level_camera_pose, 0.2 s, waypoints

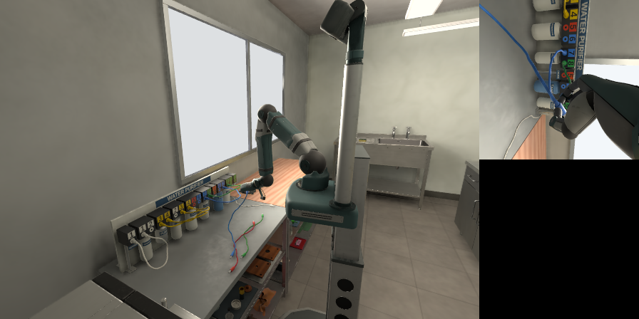R 28 562 1331, 4 69 73, -98 -11 17, 1, tips 17 35 105, 19 58 108, 6 45 63. Base. Camera 768, -1 25 97, 100 4 0
R507641583504569573402489517001t500500500i500500500m500500500 B500500500

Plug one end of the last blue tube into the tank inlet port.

R502636587507566575400502508000t503519489i503481487 B500500499
